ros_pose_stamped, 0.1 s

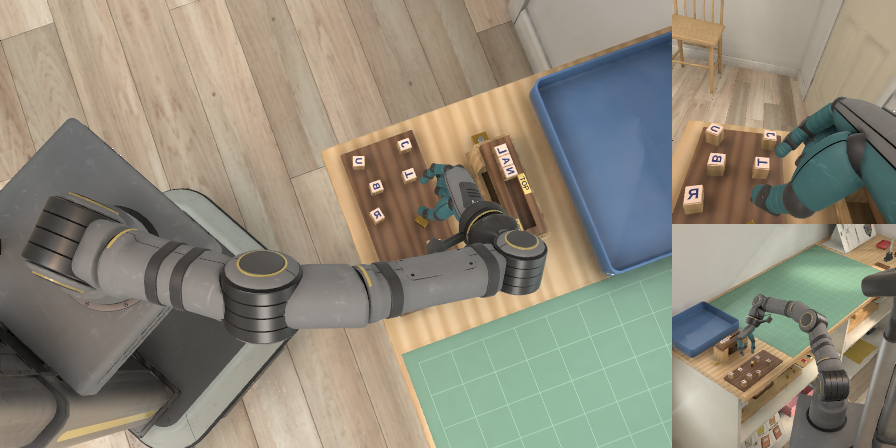R 416 -277 95, -29 40 -87, 81 59 0, 19, tips 13 17 104, 13 61 105, 5 37 62. Base. Camera 162 -346 1319, 11 11 -99, 66 -75 -1
pose: {position: {x: 0.4164, y: -0.2771, z: 0.0953}, orientation: {x: -0.437, y: -0.862, z: -0.116, w: 0.228}}
gripper: {position: 0.0190}
thumb: {thumb_x: 0.0128, thumb_y: 0.0172, thumb_z: 0.1043}
index: {index_x: 0.0130, index_y: 0.0610, index_z: 0.1055}
middle: {middle_x: 0.0054, middle_y: 0.0366, middle_z: 0.0624}
base: {forward: 0.0000, left: 0.0000, turn_left: 0.000}

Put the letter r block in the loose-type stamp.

pose: {position: {x: 0.3853, y: -0.2556, z: 0.0770}, orientation: {x: -0.241, y: -0.935, z: -0.062, w: 0.253}}
gripper: {position: 0.0193}
thumb: {thumb_x: 0.0127, thumb_y: 0.0173, thumb_z: 0.1043}
index: {index_x: 0.0129, index_y: 0.0614, index_z: 0.1055}
middle: {middle_x: 0.0047, middle_y: 0.0370, middle_z: 0.0624}
base: {forward: 0.0001, left: 0.0000, turn_left: 0.000}
